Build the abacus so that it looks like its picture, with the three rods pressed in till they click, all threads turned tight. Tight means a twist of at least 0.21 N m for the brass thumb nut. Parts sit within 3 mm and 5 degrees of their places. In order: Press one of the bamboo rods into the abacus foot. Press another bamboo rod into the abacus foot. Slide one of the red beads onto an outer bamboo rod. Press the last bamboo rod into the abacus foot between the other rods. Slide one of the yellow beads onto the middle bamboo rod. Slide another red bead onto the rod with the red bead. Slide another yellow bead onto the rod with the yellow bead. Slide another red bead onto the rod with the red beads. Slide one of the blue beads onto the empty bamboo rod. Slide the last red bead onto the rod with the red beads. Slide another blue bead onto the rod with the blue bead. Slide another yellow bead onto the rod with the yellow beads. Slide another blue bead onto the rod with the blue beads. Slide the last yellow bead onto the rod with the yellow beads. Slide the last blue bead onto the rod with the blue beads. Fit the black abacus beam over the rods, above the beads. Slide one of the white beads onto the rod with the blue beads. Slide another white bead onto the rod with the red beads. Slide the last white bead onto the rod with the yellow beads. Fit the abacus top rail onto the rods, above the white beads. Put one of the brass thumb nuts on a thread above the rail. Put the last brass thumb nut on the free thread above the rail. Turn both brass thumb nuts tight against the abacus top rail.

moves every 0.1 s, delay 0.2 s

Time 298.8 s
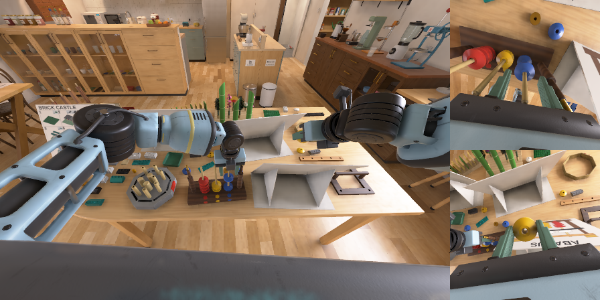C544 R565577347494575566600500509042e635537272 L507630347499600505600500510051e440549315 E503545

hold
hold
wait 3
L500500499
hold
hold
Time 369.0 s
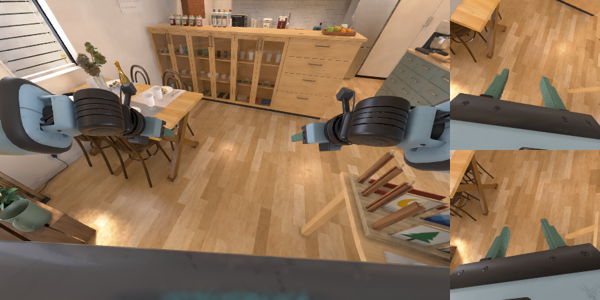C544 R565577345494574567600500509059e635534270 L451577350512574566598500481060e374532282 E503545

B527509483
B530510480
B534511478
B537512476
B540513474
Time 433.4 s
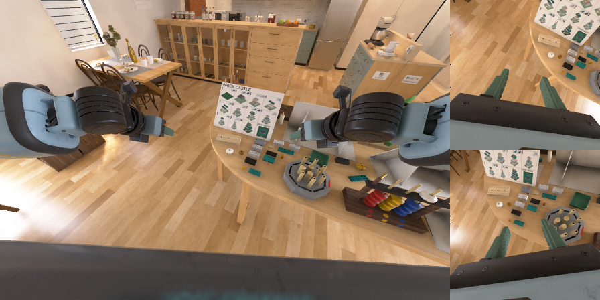C544 R565576348493574567600500510059e635535272 L451576352512574566598500482060e375539285 E503545

B514509508
B522515513
B528520517
B534524521
B539528524
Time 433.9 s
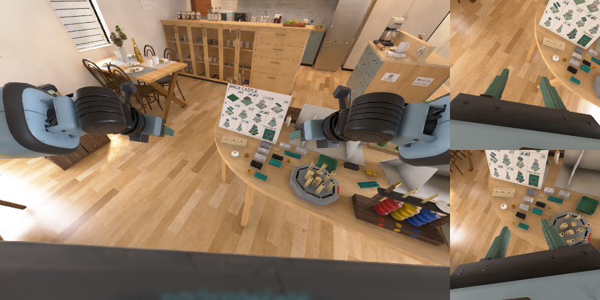C544 R565577348493574567600501510059e635535270 L451576352511574566598501482060e375539283 E503545

B545531527
B548534530
B551537532
B554538533
B555539533
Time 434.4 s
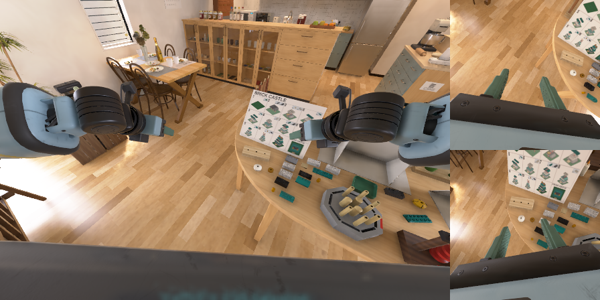C544 R565577348493574567600501510059e636535267 L451576352511574566598501482060e376539282 E503545

B556540534
B555539533
B553538533
B551536531
B548534530
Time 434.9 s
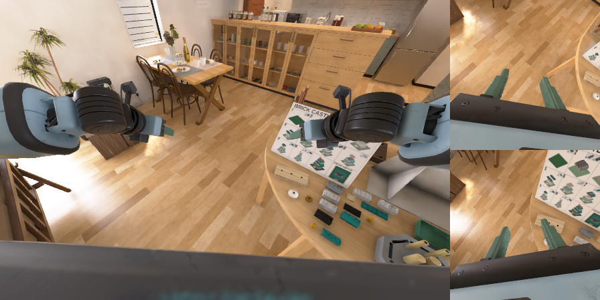C544 R565577348493574566600500510059e637535267 L451576352512574566598501482060e376539282 E503545

B544531527
B540528524
B535524521
B528519517
B521514513
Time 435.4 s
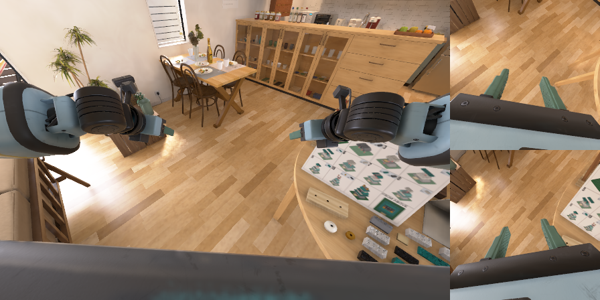C544 R565577348493574566600500510059e636535268 L451576352512574566598500482060e376539282 E503545

B514510509
B507505505
B503501501
B504501498
B508502496
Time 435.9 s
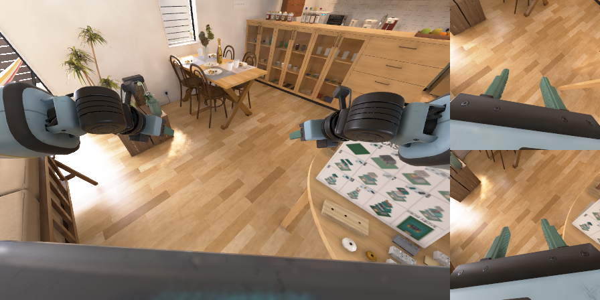C544 R565577348493574566600500510059e635535271 L451576352512574566598500482060e374539283 E503545

B514504494
B518506492
B522507491
B526508489
B530509487
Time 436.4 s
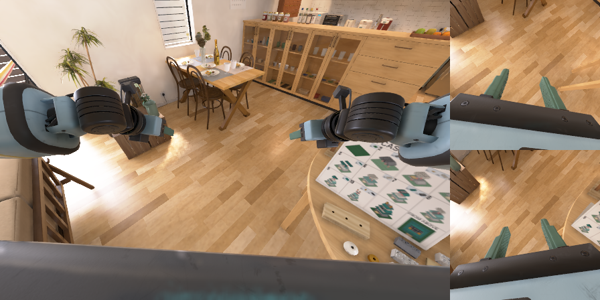C544 R565577348493574567600500510059e635535271 L451576352512574566598501482060e374539282 E503545

B534510485
B538511484
B542512482
B545513480
B548513479
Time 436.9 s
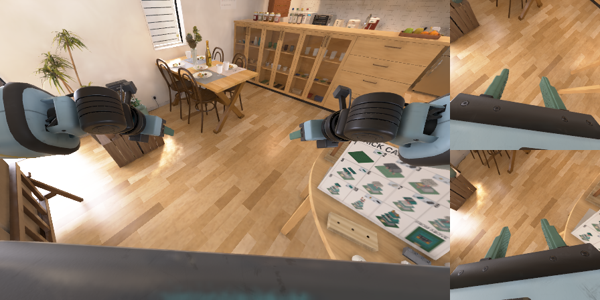C544 R565577348493574567600500510059e635535271 L451576352512574566598501482060e374539281 E503545

B551514478
B555515476
B558516475
B560517474
B562518473
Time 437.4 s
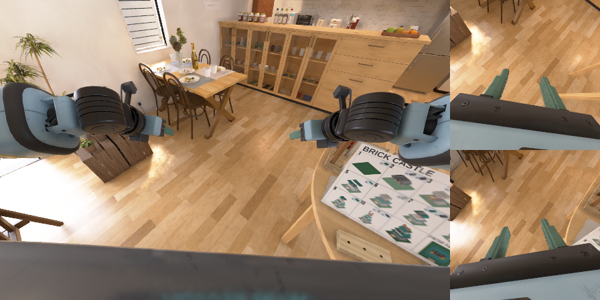C544 R565577348493574567600500510059e635535270 L451576352512574566598501482060e374539279 E503545

B564518472
B567519471
B569519470
B570519469
B572519468
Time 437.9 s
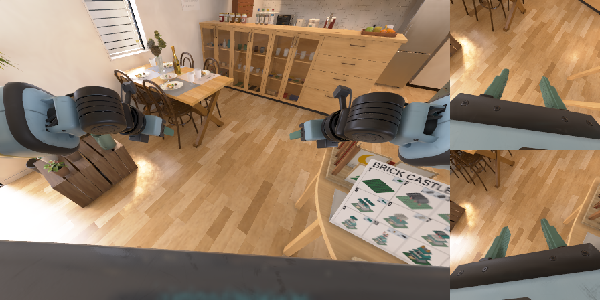C544 R565577348493574567600500510059e634535272 L451576352512574566598501482060e374539284 E503545

B572520468
B572520469
B573520469
B574520468
B574521468
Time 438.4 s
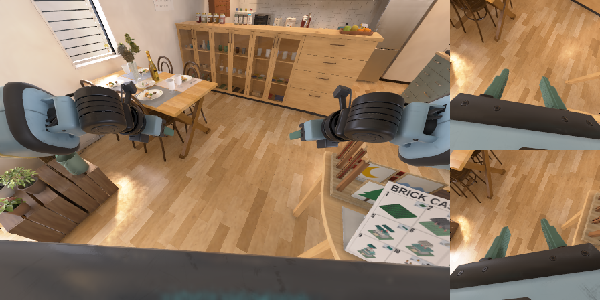C544 R565577348493574567600500510059e635535270 L451576352512574566598501482060e374539278 E503545

B574521468
B572520468
B571519469
B570519470
B569519470
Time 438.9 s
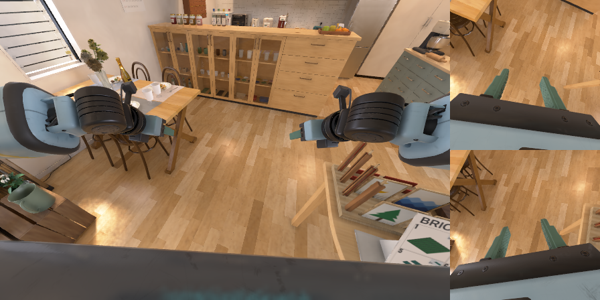C544 R565577348493574567600500510059e635535270 L451576352512574566598501482060e374539278 E503545

R500500500 B568519470
B566518471
B563518473
B561517474
B559516474
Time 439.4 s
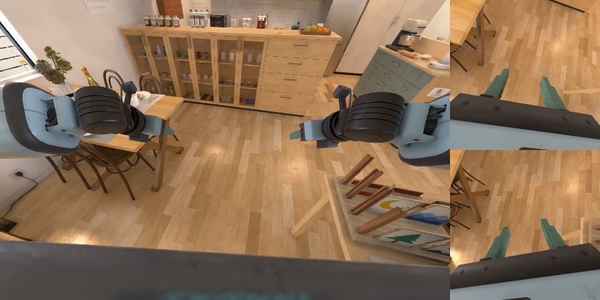C544 R565577347493574567600500510059e635535269 L451576352512574566598500482060e374539278 E503545

B555516475
B553515477
B550514479
B546513480
B543513481
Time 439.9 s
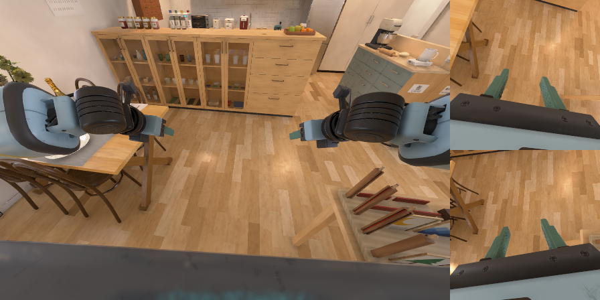C544 R565577348493574567600500510059e635535270 L451576352512574566598501482060e374539280 E503545

B540512482
B535510484
B531509487
B527508488
B523507490
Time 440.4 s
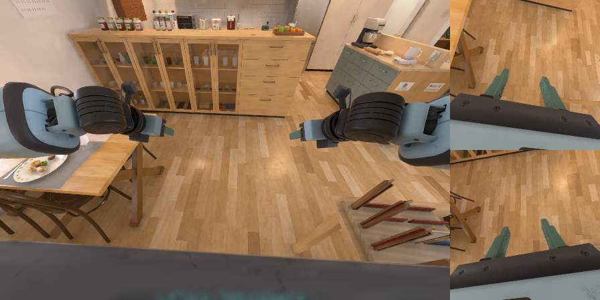C544 R565577347493574566600500510059e635535270 L451576352512574566598501482060e374539281 E503545

B519506492
B515504494
B511503495
B506502497
B503501499
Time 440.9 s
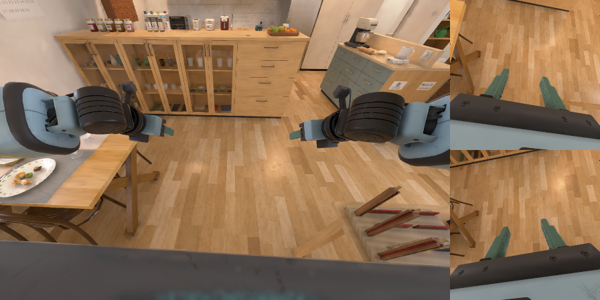C544 R565577348493574567600500510059e635535271 L451576352512574566598501482060e374539282 E503545

B503501498
B507501496
B513502493
B518503490
B522504487
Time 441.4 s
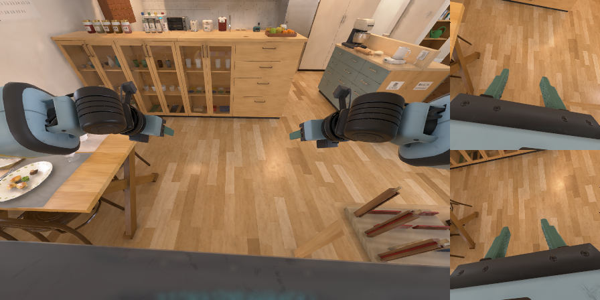C544 R565576348493574567600500510059e634535272 L451576352512574566598501482060e374539283 E503545

B527505484
B531506482
B536507479
B540507477
B544507475
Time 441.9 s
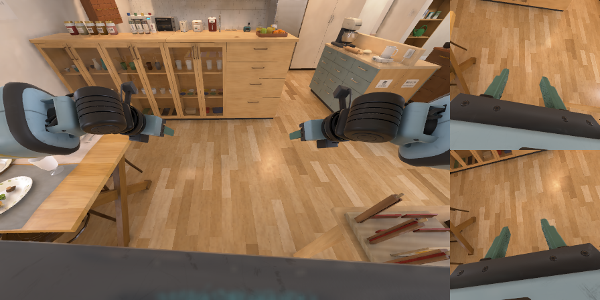C544 R565576348493574567600500510059e634535272 L451576352512574566598501482060e374539281 E503545

B548508472
B551508470
B555509468
B558509466
B561510465
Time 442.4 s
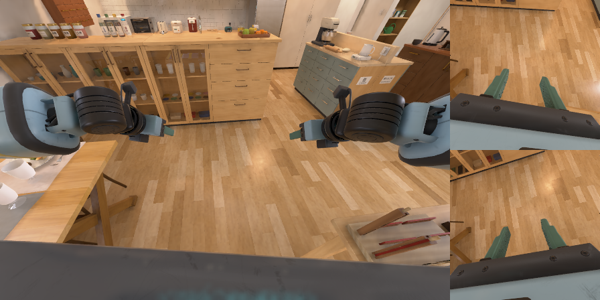C544 R565577348493574567600500510059e634535271 L451576352512574566598501482060e374539279 E503545

B563510464
B566511462
B569511460
B570511459
B571511458
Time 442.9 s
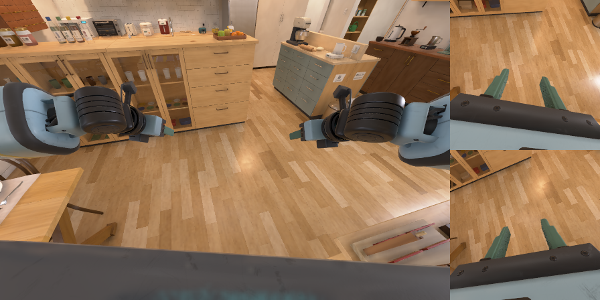C544 R565576348493574567600500510059e634535271 L451576352512574566598501482060e374539278 E503545

B573511457
B574511457
B575511457
B575511457
B574511457
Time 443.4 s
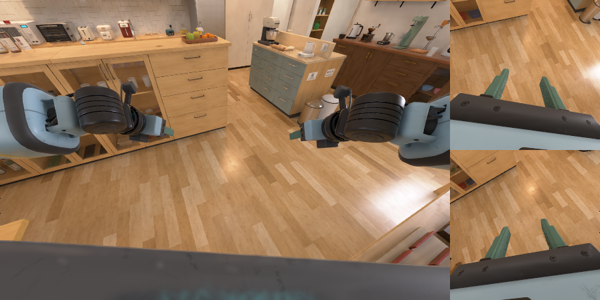C544 R565577348493574567600500510059e634535270 L451576352512574566598501482060e374539277 E503545

B574512457
B574512457
B574511457
B573511458
B570511460
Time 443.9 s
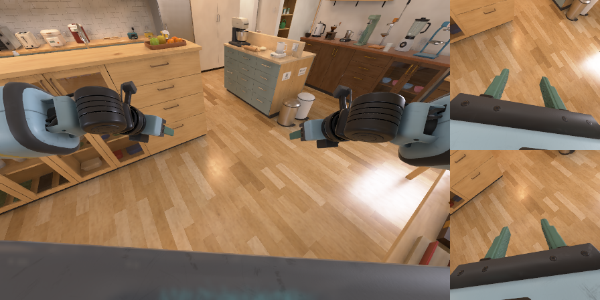C544 R565577348493574567600500510059e635535270 L451576352512574566598501482060e374539278 E503545

B568511461
B566510461
B563510463
B561510465
B558509467
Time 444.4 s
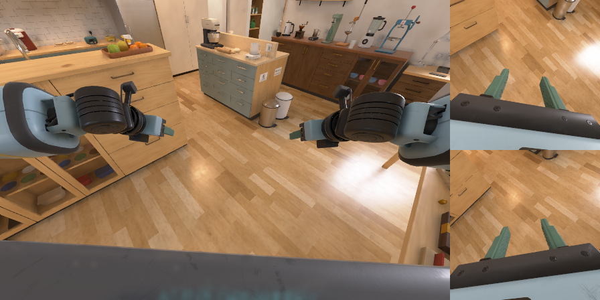C544 R565577348493574567600500510059e635535270 L451576352512574566598501482060e374539278 E503545

B555509468
B551509470
B548508472
B544507474
B540507476
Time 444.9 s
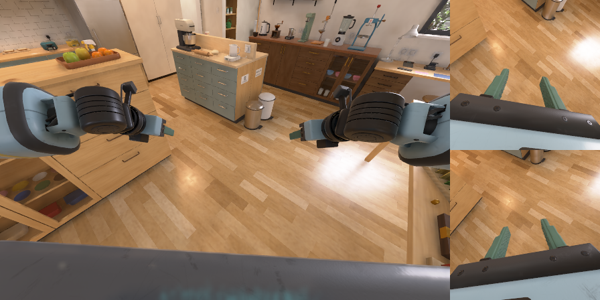C544 R565577348493574567600501510059e634535271 L451576352512574566598501482060e374539279 E503545

B536506479
B531506482
B526505485
B522504487
B517503490
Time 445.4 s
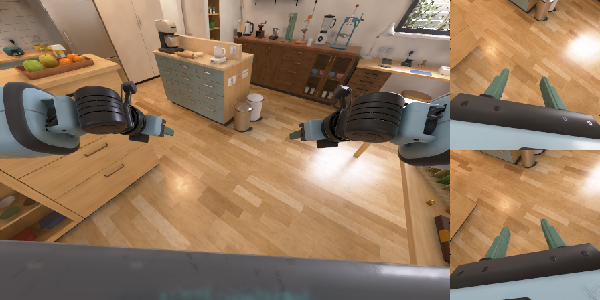C544 R565577348493574566600501510059e634535271 L451576352512574566598501482060e374539281 E503545

B512502493
B508501496
hold
B503500498
B507498497
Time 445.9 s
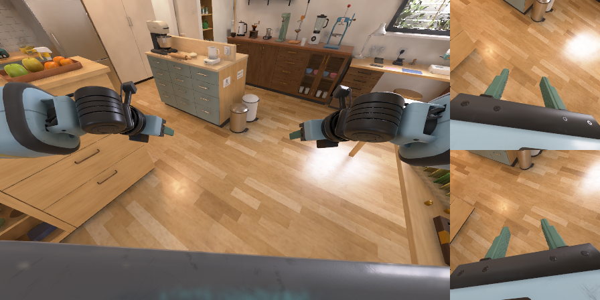C544 R565577348493574567600501510059e634535272 L451576352512574566598501482060e374539283 E503545

B513497495
B519495493
B524493491
B529492489
B534491487
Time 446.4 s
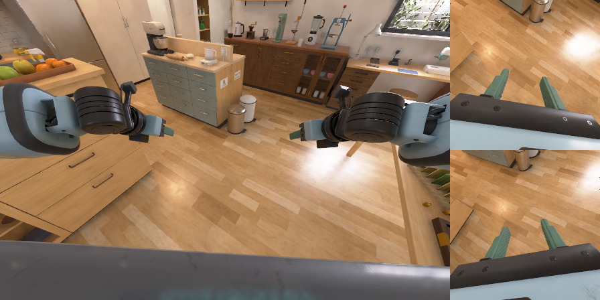C544 R565577348493574567600500510059e634535271 L451576352512574566598501482060e373539282 E503545

B538489485
B542488484
B547487483
B551485481
B554484479
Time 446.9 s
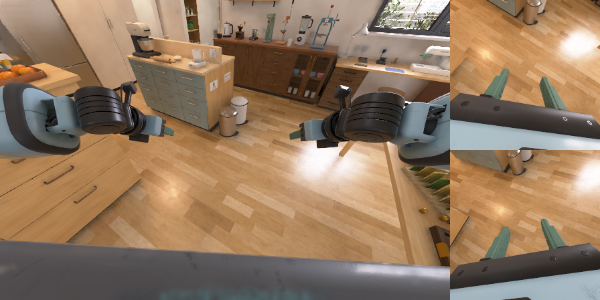C544 R565577348493574567600500510059e633535270 L451576352512574566598501482060e373539280 E503545

B557483478
B561482477
B563481476
B565481475
B568480474
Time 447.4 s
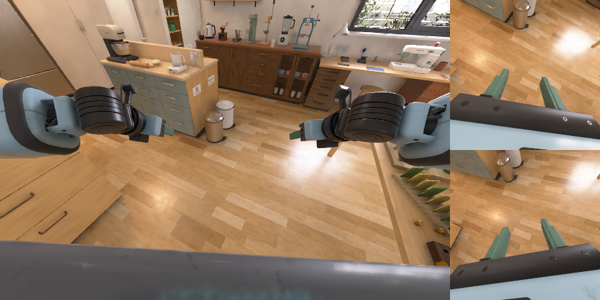C544 R565577348493574567600500510059e633535270 L451576352512574566598501482060e372539279 E503545

B570479473
B571479472
B571479472
B572478473
B572478473
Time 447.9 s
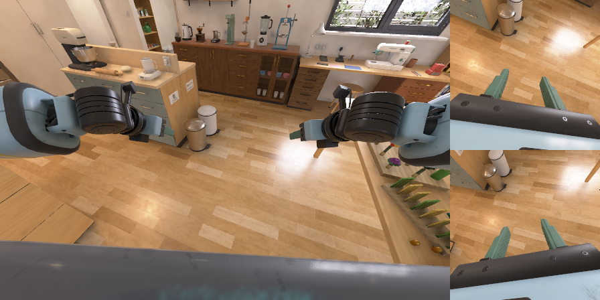C544 R565577348493574567600501510059e633535269 L451576352512574566598501482060e372539278 E503545

B571479472
B570479473
B570479473
B569480474
B566481474
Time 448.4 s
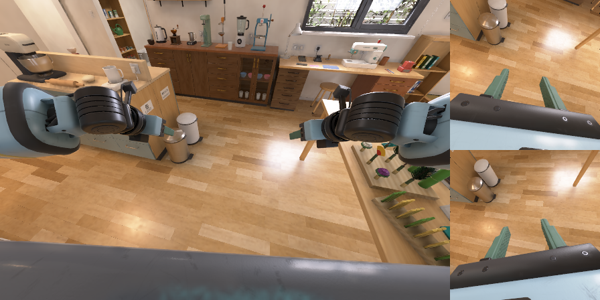C544 R565577348493574567600500510059e633535269 L451576352512574566598501482060e372539278 E503545

B563481476
B561482477
B558483478
B555484479
B551485480
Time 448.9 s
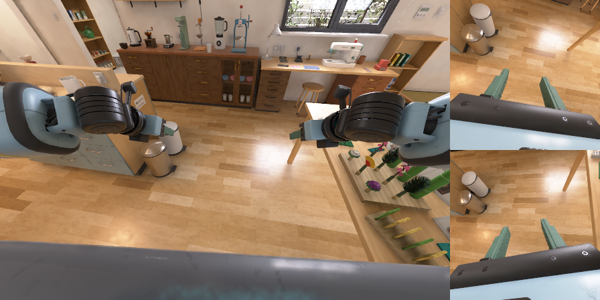C544 R565577348493574567600501510059e633535270 L451576352512574566598501482060e372539279 E503545

B547486482
B543488483
B539489485
B534490487
B529492489
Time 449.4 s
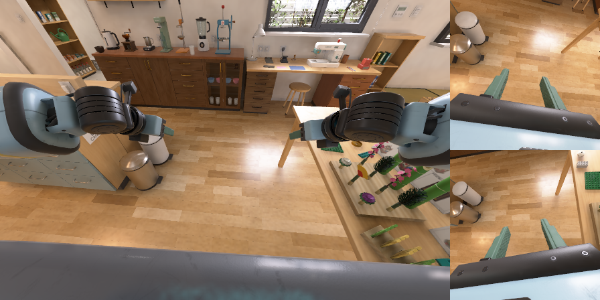C544 R565577348493574567600501510059e633535270 L451576352512574566598501482060e373539280 E503545

B524494491
B519495493
B513496495
B508498497
B504499499
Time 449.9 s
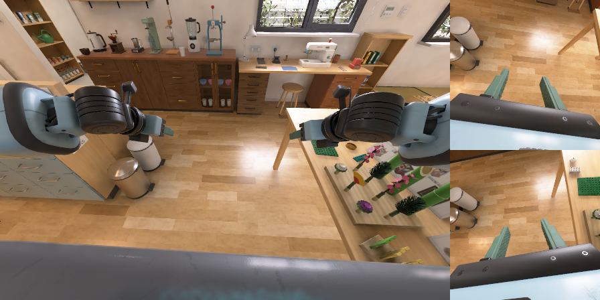C544 R565577348493574566600501510059e634535271 L451576352512574566598501482060e373539282 E503545

B505498500
B511495502
B520491503
B528488504
B536484505
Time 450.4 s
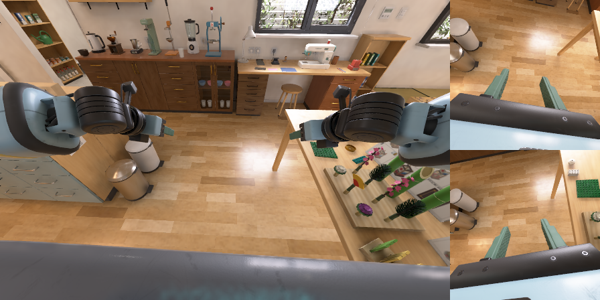C544 R565576348493574567600500510059e635535272 L451576352512574567598500482060e374539284 E503545

B542482506
B548480507
B553477508
B557475509
B560474509
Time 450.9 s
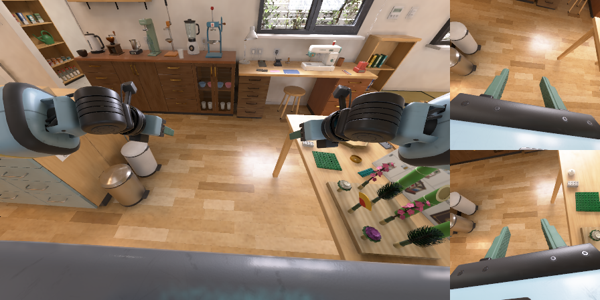C544 R565576348493574567600500510059e633535269 L451576352512574566598501482060e373539282 E503545

B563473509
B565472509
B565472510
B564472510
B563473509
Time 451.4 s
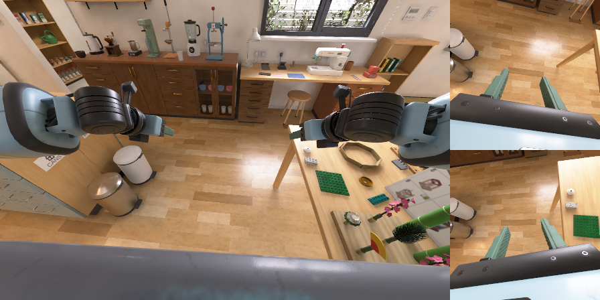C544 R565577348493574567600500510059e633535268 L451576352512574566598501482060e372539280 E503545

B561474509
B558475508
B554477508
B549479507
B542482507
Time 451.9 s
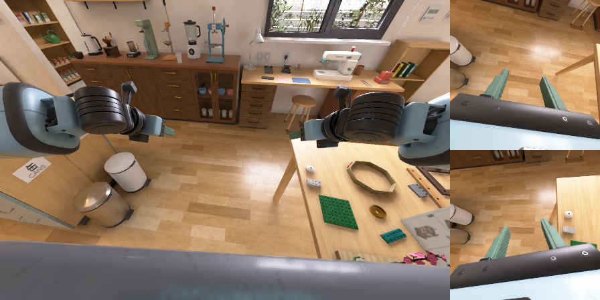C544 R565577348493574566600501510059e633535268 L451576352512574566598501482060e372539280 E503545

B536484505
B529487504
B521491503
B514494502
hold
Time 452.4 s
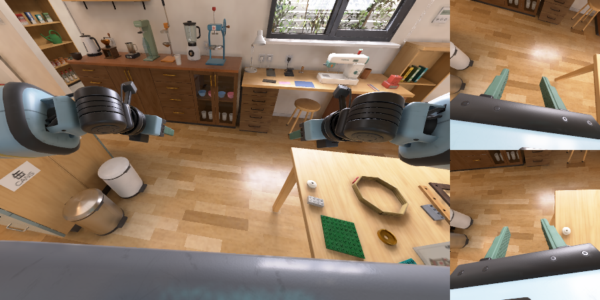C544 R565577348493574566600501510059e634535270 L451576352512574566598501482060e373539282 E503545

hold
hold
hold
hold
hold
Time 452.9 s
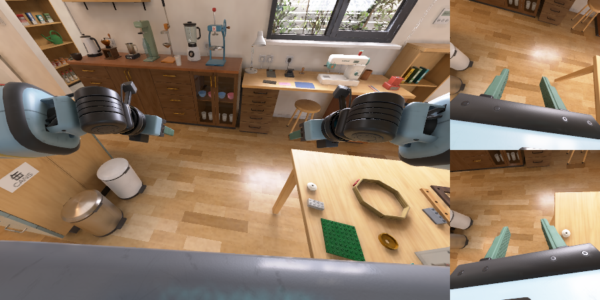C544 R565577348493574567600500510059e634535272 L451576352512574566598501482060e374539284 E503545

hold
hold
R513519501496505501500
R526538503493510502500
R532547504491511502500
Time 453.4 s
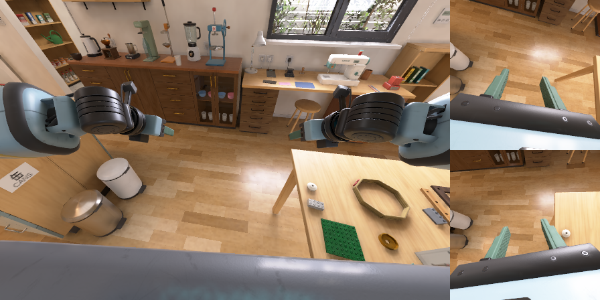C544 R565577348493574566600501509059e634535272 L451576352512574566598501482060e374539284 E503545

R532545504491511501500
R532545504491512501500
R531545503491512502500
R530544503491511502500e500510500
R531545503491511502500e498509502
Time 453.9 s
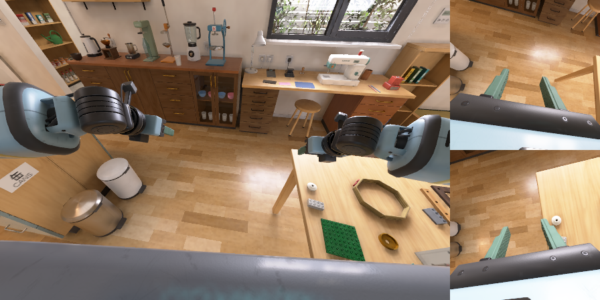C544 R582602350504585553599503487059e636543270 L451576352512574566598501482060e374539283 E503545

R530545503491511502500
R531545503491511502500
R530544503491511501500
R530544503492512501500
R530544502492512502500
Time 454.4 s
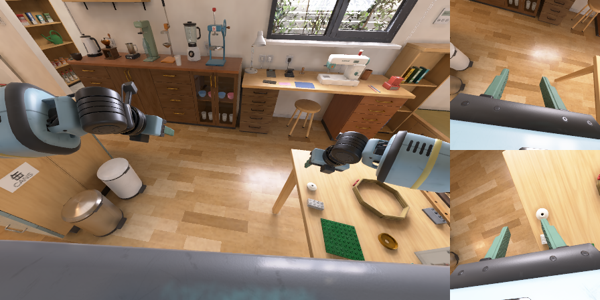C544 R599626352510593536594503466059e635550272 L451577352512574566598501482060e374539284 E503545

R528541502492511502500
R517525502495506501500
hold
R500500500
hold
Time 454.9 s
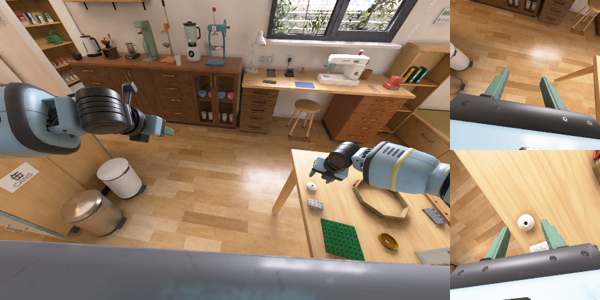C544 R612645353512597522587500451059e630558276 L451577352512574566598501482060e374539283 E503545

hold
hold
R498521499e494506506
R497541498499501500500e488517510
R498547499e486523511
R500537502e487519508
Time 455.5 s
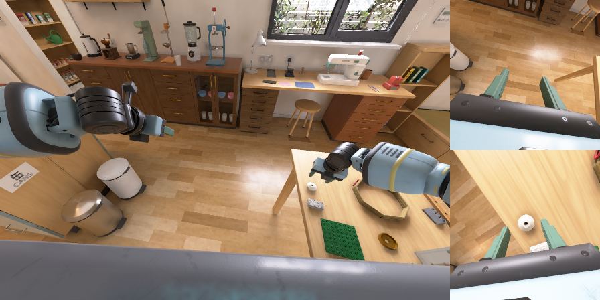C544 R611648353513597523587500451059e629559278 L451576352512574566598501482060e374539284 E503545

R501521502
hold
hold
R499500499500500500460
R500500499500500500460
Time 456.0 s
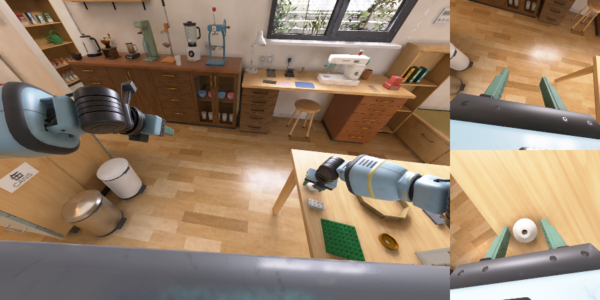C544 R611663353513597522587500450059e624567281 L451576352512574566598501482060e374539283 E503545

R500500500500500500460
R500500500500500500490
R500500500500500500490
R500500500500500500490
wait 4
R499479500
R498458500501499500500
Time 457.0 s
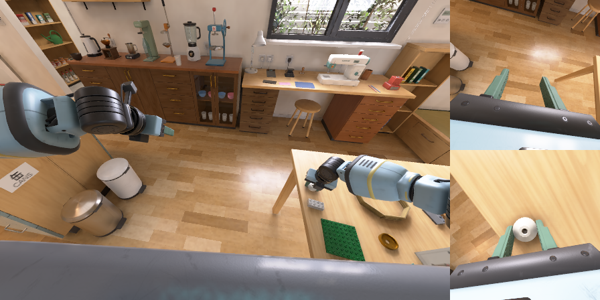C544 R611663353513597522587500450042e624567281 L451576352512574566598501482060e374539283 E503545

R491450500503496499500
R483454497505493498500
R477455497507491498500
R475456497508490499500
R474456497508490499500e509482491
